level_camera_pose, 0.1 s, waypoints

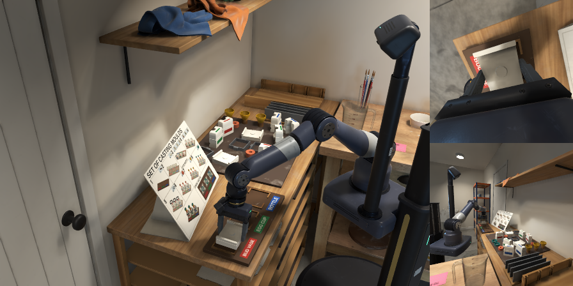R 49 986 1084, -8 98 -15, -90 -1 43, 75. Base. Camera 1050, 0 50 87, 100 1 0
R512747521492598485410499543075 B500500500

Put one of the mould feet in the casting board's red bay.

R510748524492598485410499543065 B501499500
